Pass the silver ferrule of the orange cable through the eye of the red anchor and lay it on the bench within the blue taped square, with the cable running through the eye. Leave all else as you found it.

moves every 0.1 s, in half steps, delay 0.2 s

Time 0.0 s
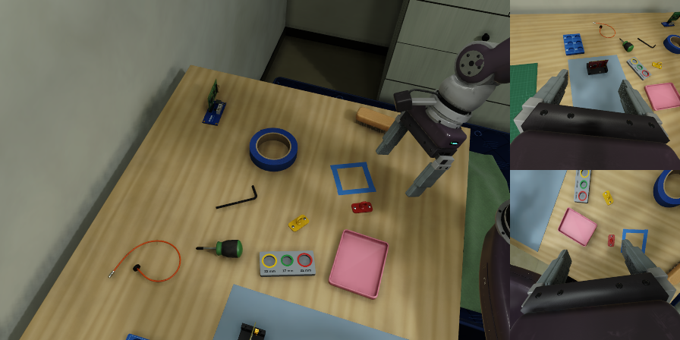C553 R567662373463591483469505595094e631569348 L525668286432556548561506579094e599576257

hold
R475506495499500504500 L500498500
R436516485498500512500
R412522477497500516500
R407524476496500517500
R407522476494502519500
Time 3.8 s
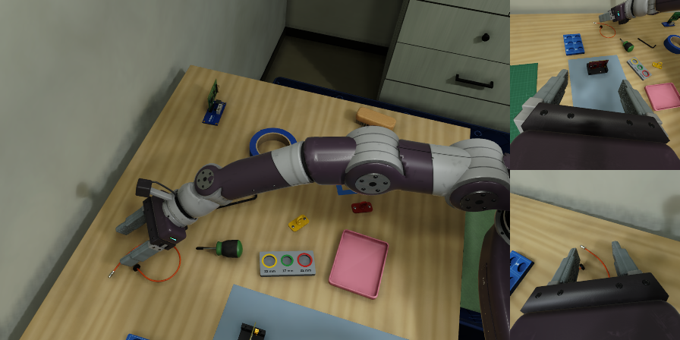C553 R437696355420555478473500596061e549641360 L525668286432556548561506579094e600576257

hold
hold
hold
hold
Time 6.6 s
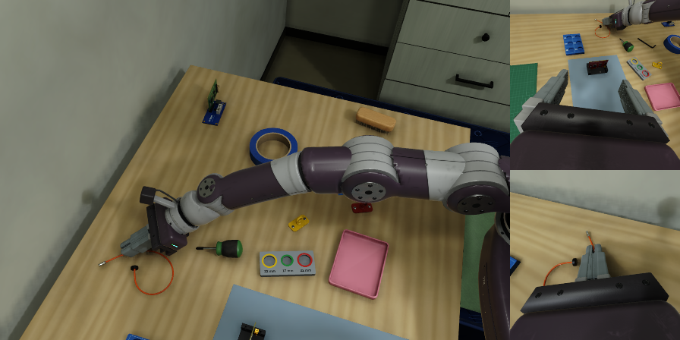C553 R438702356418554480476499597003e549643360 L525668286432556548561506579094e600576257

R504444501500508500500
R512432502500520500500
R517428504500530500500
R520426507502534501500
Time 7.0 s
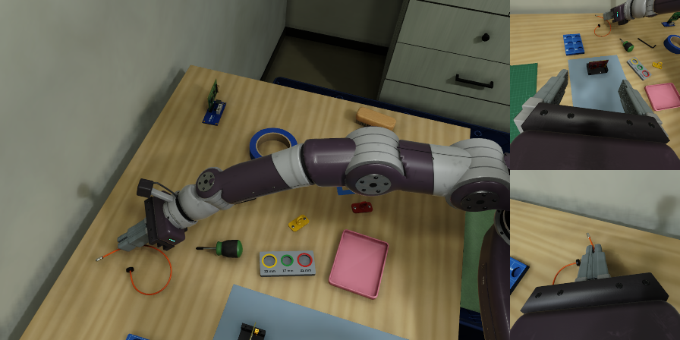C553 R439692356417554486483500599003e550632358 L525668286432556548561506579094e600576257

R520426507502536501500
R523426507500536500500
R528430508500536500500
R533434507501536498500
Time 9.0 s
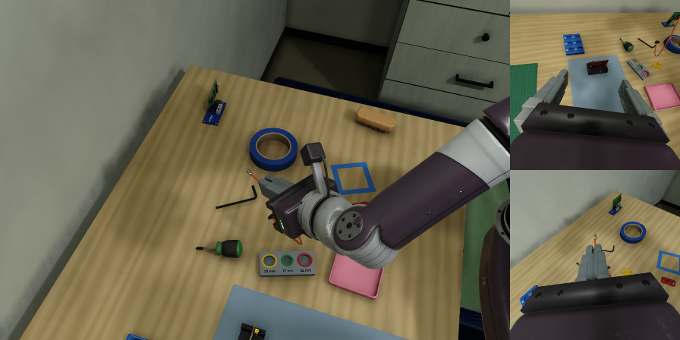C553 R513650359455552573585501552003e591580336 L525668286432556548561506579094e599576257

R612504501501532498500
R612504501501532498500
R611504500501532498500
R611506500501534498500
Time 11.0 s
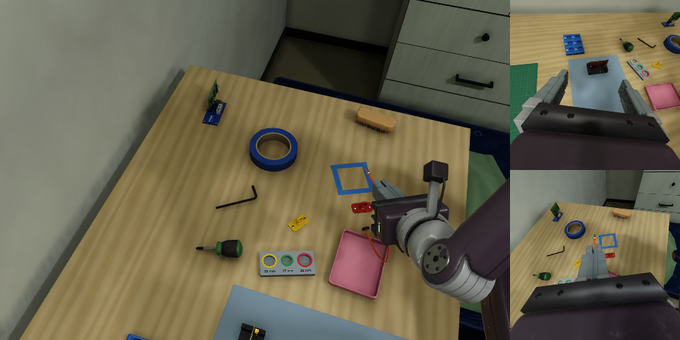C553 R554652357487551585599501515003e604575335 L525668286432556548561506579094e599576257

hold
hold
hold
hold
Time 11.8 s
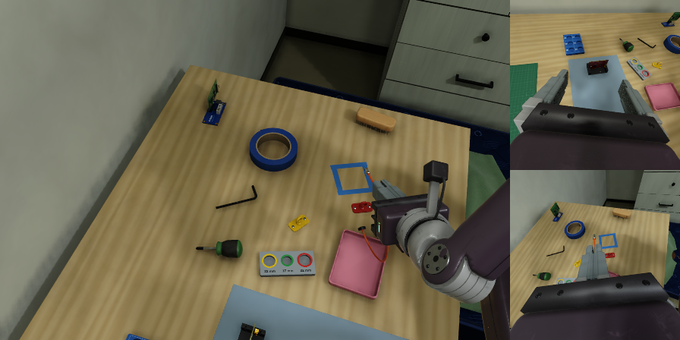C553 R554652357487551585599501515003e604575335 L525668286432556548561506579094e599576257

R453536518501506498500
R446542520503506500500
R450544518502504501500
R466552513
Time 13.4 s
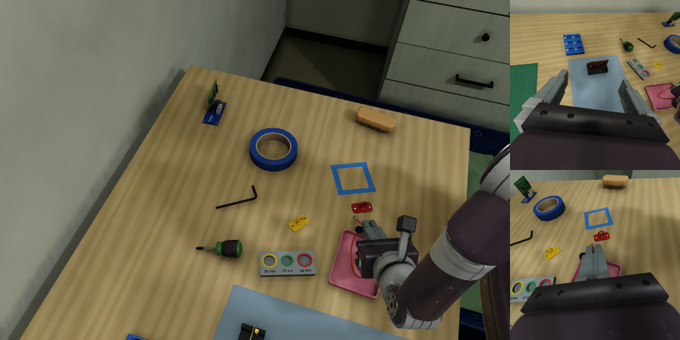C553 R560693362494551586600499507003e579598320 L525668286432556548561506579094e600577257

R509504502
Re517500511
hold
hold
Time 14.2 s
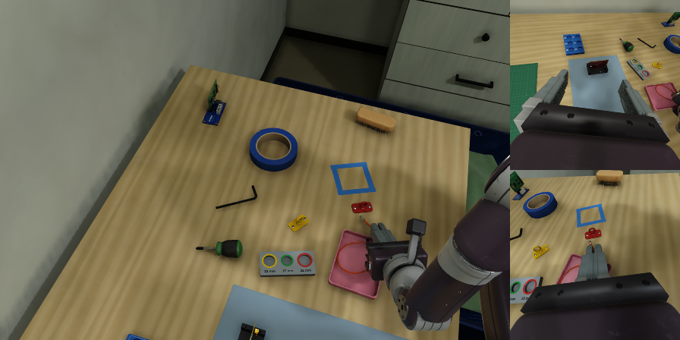C553 R563696362495551586600499507003e581600320 L525668286432556548561506579094e600576257

hold
R497464503499498502500
R492426504
R492414504499498502500
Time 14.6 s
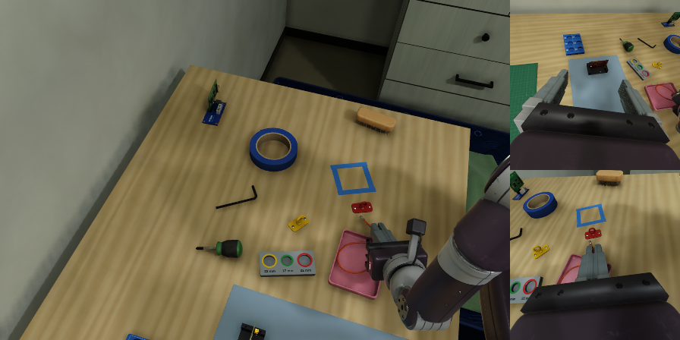C553 R563693362494551586600500507003e582597322 L525668286432556548561506579094e600576257

R490416505500498500500
R485418508
R480424512500498500500
R466438518
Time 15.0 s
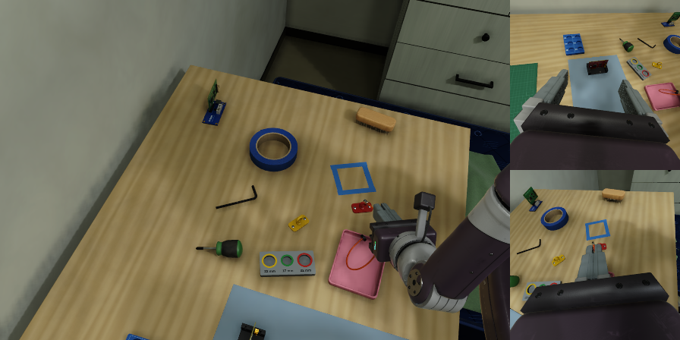C553 R560674363492552585600500509003e593584330 L525668286432556548561506579094e599576257

R454452526
R440464533
R432476537
R433488535
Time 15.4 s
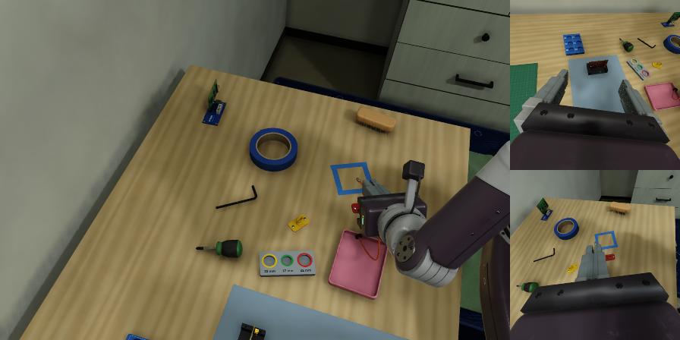C553 R550663369492553585600500509003e595580336 L525668286432556548561506579094e600576257

R442498532
R463522521
R485544511
R510552503502502501500
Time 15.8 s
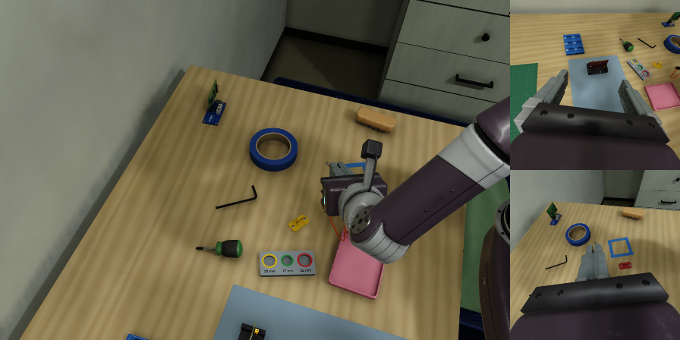C553 R538664376492552585600500509003e588583339 L525668286432556548561506579094e600576257

R533552499503506500500
R548550496504508501500
R554548496504508501500
R553544493502508501500
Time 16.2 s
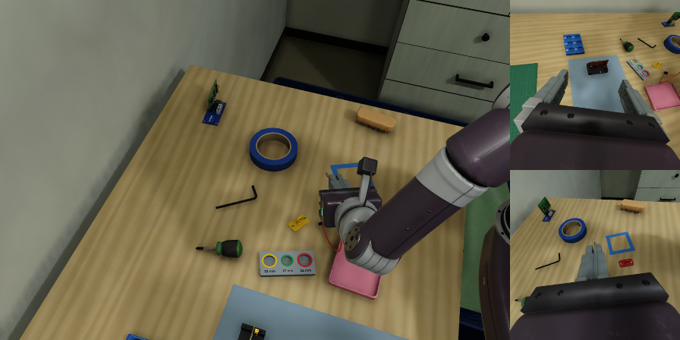C553 R544676376496550586600500505003e582589336 L525668286432556548561506579094e600576257

R552540489500508500500
R545534481501506498500
R538528474
R535524472500502500500
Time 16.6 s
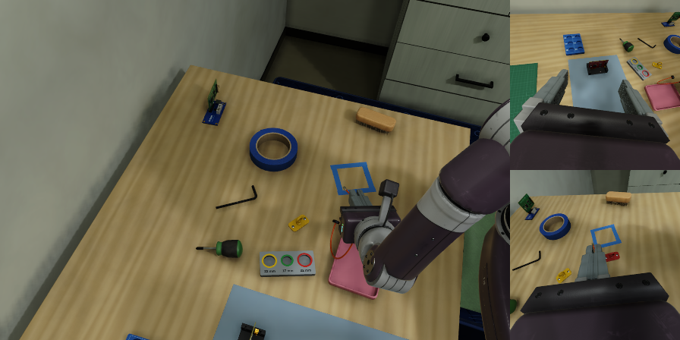C553 R554685373500549587600500500003e580594331 L525668286432556548561506579094e600576257

R532524469
R533524468
R530522471
R518512481
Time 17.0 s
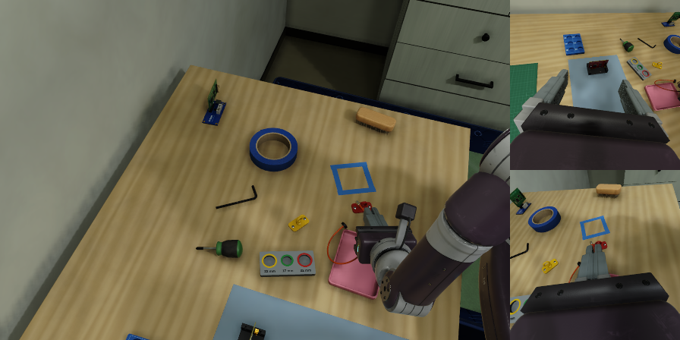C553 R561691365500548587600500500003e580598324 L525668286432556548561506579094e600576257

R507504495
hold
hold
hold
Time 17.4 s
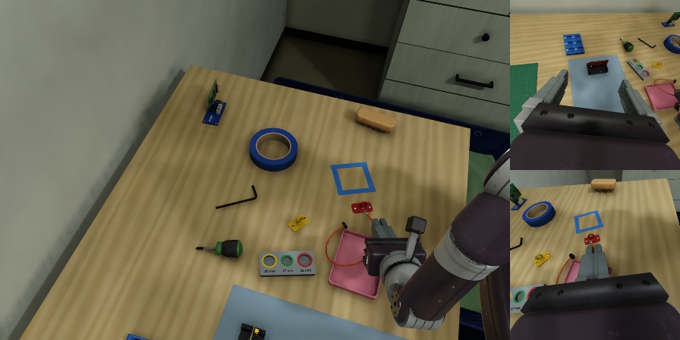C553 R563693363501549587600500499003e580599322 L525668286432556548561506579094e600576257

hold
R502504507502504501500
R500508516503508500500
R499508517503508500500
R500508516
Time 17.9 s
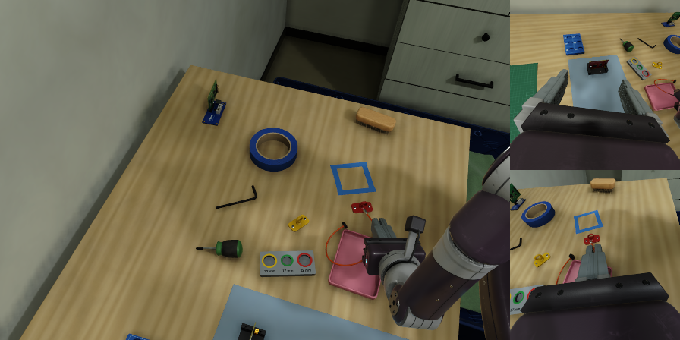C553 R563693364502548588600500497003e579600323 L525668286432556548561506579094e600576257

R500506516
R500504518
R500506521
R498508527e496510517 Le500498500
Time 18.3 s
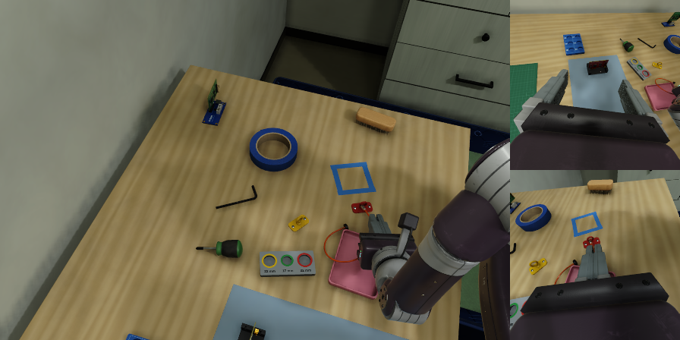C553 R563695368505547588600500494003e576602325 L525668286432556548561506579094e599576257

R497508529500498500500e501508524 Le500498500
R497508531497496500500e504504527 Le500498500
R497508534496496502500e504502529 Le500498500
R497508531497496500500
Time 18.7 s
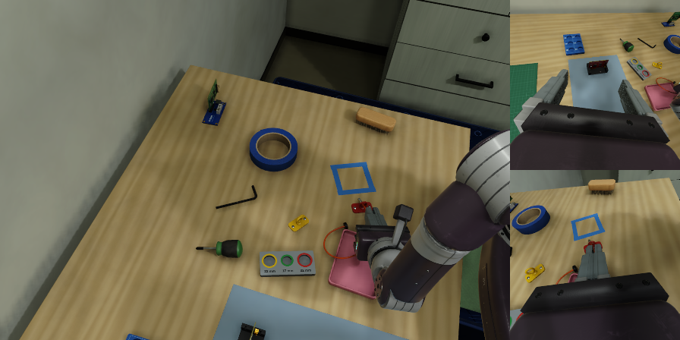C553 R562697374504548588600500495003e576603330 L525668286432556548561506579094e599576257

R499504517
hold
hold
hold
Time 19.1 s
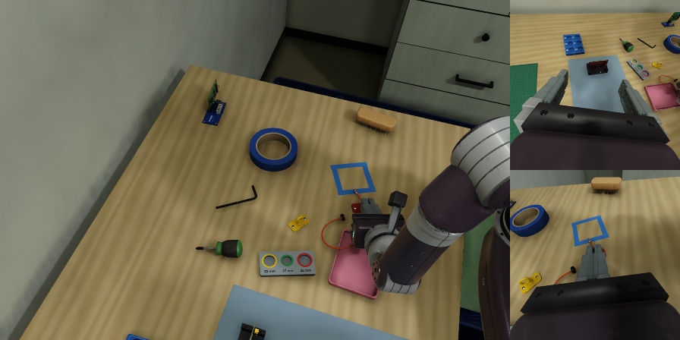C553 R561699379503549587600500497003e576604333 L525668286432556548561506579094e599576257

R502500501
hold
hold
hold
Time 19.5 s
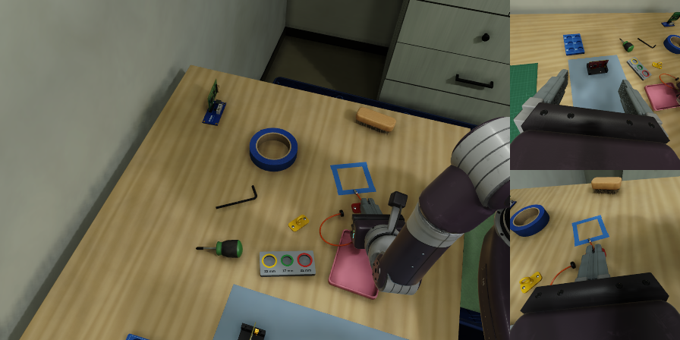C553 R561699379502549587600500497003e576604333 L525668286432556548561506579094e599576257

R502498501499500502529
hold
hold
hold
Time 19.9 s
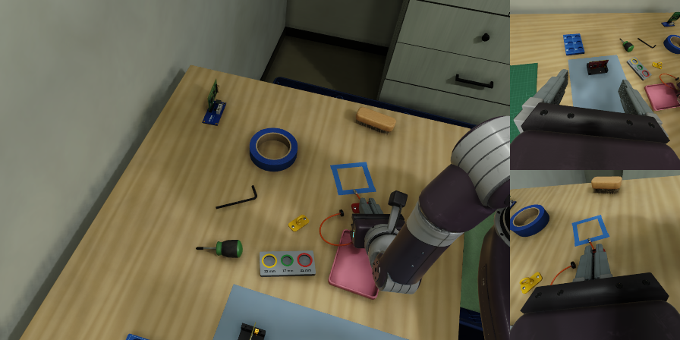C553 R561699379502550587600500497032e576604333 L525668286432556548561506579094e599576257

hold
hold
R500496518
R496496536498498499500
R493500539496492499500
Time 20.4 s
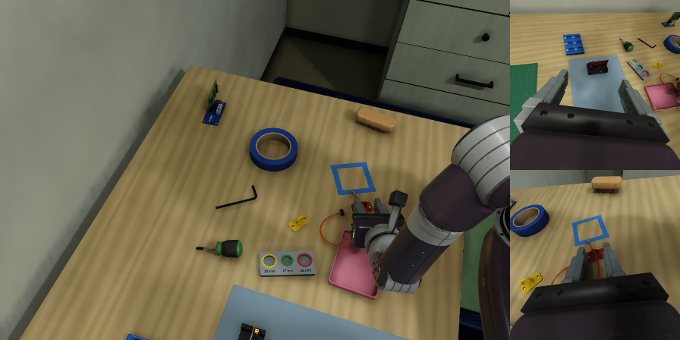C553 R561698381502549587600500497032e576603334 L525668286432556548561506579094e599576257

R493506533490486499500
R489512528486480498500
R488516524484474497500
R489518519483472499500
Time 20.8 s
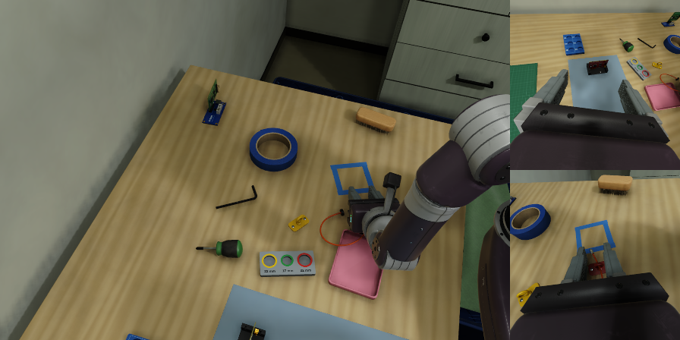C553 R559700389495555583600499507032e577601342 L525668286432556548561506579094e599576257

R490516518483474499500
R495508509488484498500
R499502502
hold
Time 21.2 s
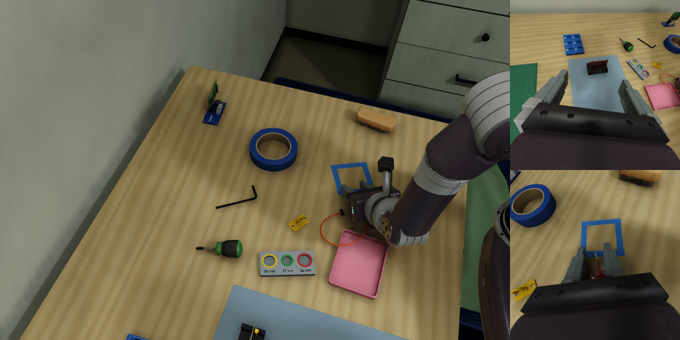C553 R557703392482564575597499524032e582599349 L525668286432556548561506579094e599576257

R500500500500500500474
hold
hold
R503500500
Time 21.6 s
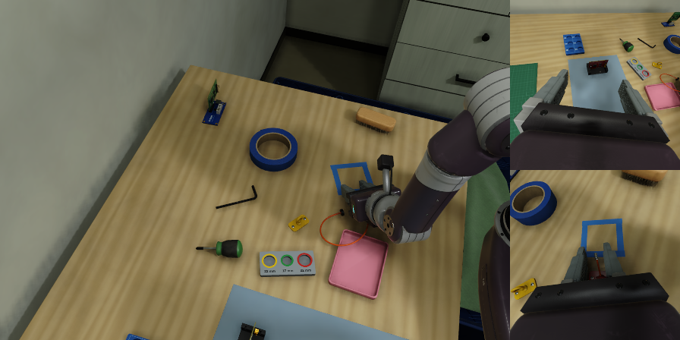C553 R557703392482564574597499525005e582599349 L525668286432556548561506579094e599576257

hold
hold
R509498521497508500500
R513498540494516500500
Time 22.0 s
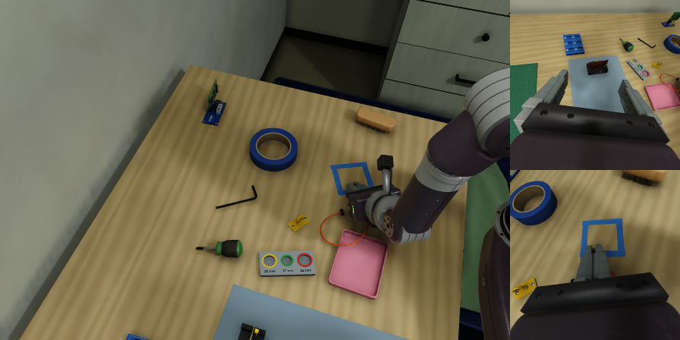C553 R557703392482564575597499525005e582599349 L525668286432556548561506579094e599576257

R514496546493518499500
R513496543494516500500
R508500533497510500500
R503506524
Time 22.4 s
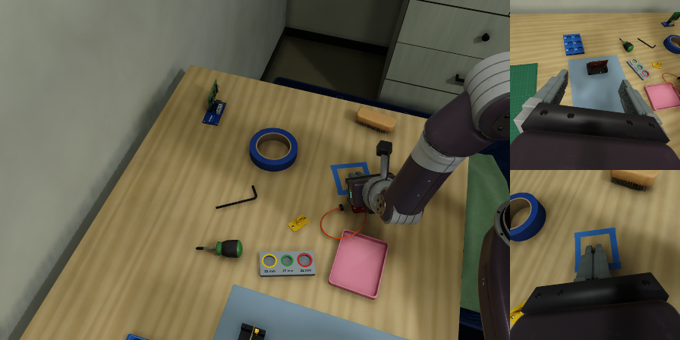C553 R560703401490568573599500513005e583597356 L525668286432556548561506579094e599576257

R501504511500502500500
R502504504
hold
hold
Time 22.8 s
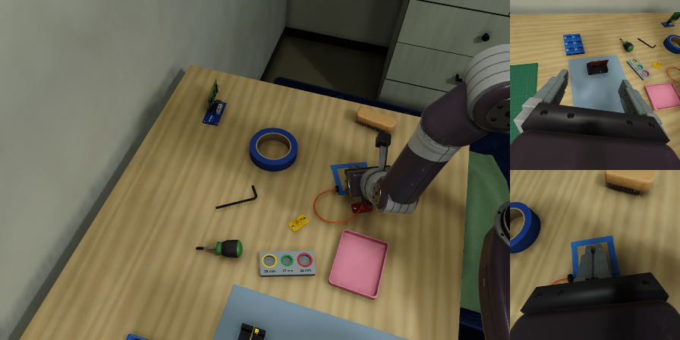C553 R560703404492568573599500511005e583598358 L525668286432556548561506579094e599576257

hold
hold
R502504504500500500513
hold
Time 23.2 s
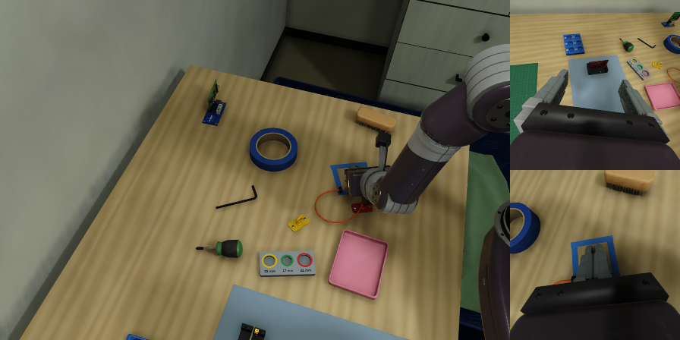C553 R560703404492568573599500511005e583598358 L525668286432556548561506579094e599576257

R495504503499498502505
R495488503
R494464500500500500516 L499500502
R501446483503502500500
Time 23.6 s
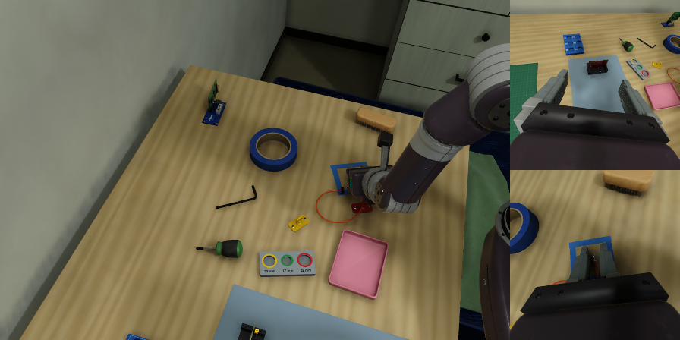C553 R560702405492568573599500511022e584597359 L525668286432556548561506579094e599576257

R507438458504500501517
R508434441507500501500
R510434432508500499517
R510436430508500499500
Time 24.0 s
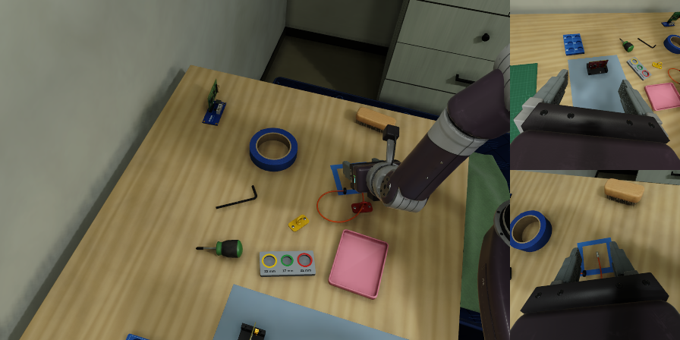C553 R561689397491566575599501511054e592588352 L525668286432556548561506579094e599576257

R510436430508500499500
R508452447506502500500
hold
R503496497
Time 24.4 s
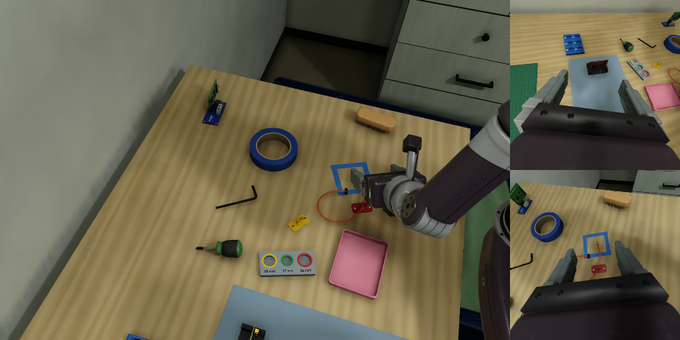C553 R562677382491562578599500511071e601581344 L525668286432556548561506579094e599576257

R502500501
hold
hold
hold
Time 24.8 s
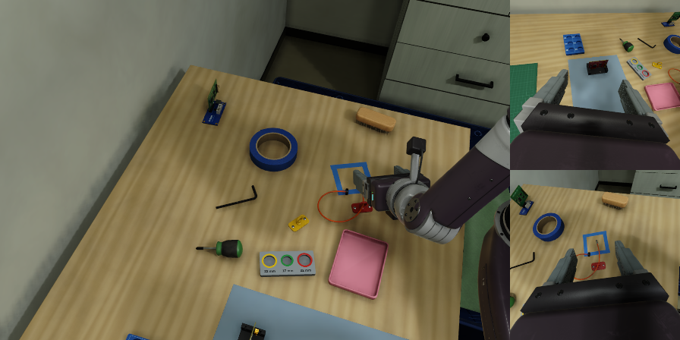C553 R562676382492562578599500511071e601581344 L525668286432556548561506579094e599576257

hold
hold
hold
hold
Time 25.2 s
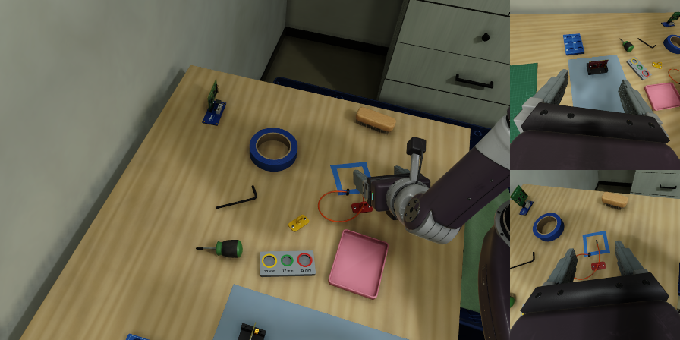C553 R562676382492562578599500511071e601581344 L525668286432556548561506579094e599576257

hold
hold
hold
hold
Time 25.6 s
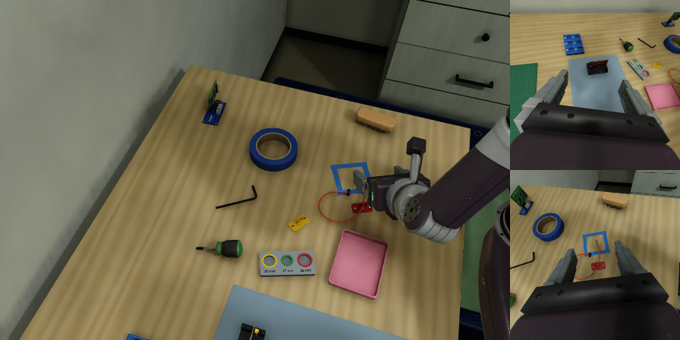C553 R562676382492562578599500511071e601581344 L525668286432556548561506579094e599576257

hold
hold
hold
hold
